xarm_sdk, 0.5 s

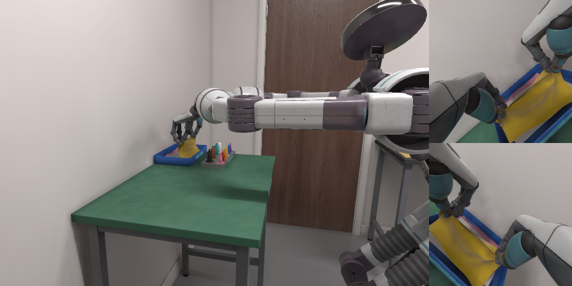R 947 -416 119, 14 1 -99, 97 18 14, 0, tips 19 45 154, 27 58 153, 6 61 155. L 946 -236 118, 16 0 -99, -97 17 -15, 0, tips 22 -50 154, 32 -66 156, 6 -63 154. Base. Camera 428 1098 413, 24 -95 -21, -97 -25 0
right.set_servo_cartesian([947.3, -416.2, 118.5, 171.7, 0.8, 100.1])
right.set_gripper_position(0)
right.move_thumb(19.2, 45.5, 154.2)
right.move_index(26.6, 57.5, 152.8)
right.move_middle(5.9, 60.9, 154.9)
left.set_servo_cartesian([946.0, -235.6, 118.4, -171.2, 1.6, -99.7])
left.set_gripper_position(0)
left.move_thumb(22.1, -50.1, 154.1)
left.move_index(32.3, -66.2, 155.8)
left.move_middle(5.7, -62.8, 153.8)
base.move(0.0, 0.0, 0.0)

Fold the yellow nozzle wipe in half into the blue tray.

right.set_servo_cartesian([963.4, -416.3, 114.2, 168.2, 1.4, 99.6])
right.move_thumb(24.4, 74.1, 143.6)
right.move_index(29.0, 44.3, 147.4)
right.move_middle(6.8, 53.4, 151.1)
left.set_servo_cartesian([962.3, -235.1, 113.2, -167.9, 2.2, -99.6])
left.set_gripper_position(3)
left.move_thumb(24.0, -77.5, 143.2)
left.move_index(29.0, -46.3, 147.3)
left.move_middle(6.3, -56.4, 150.4)
base.move(0.1, 0.0, 0.0)
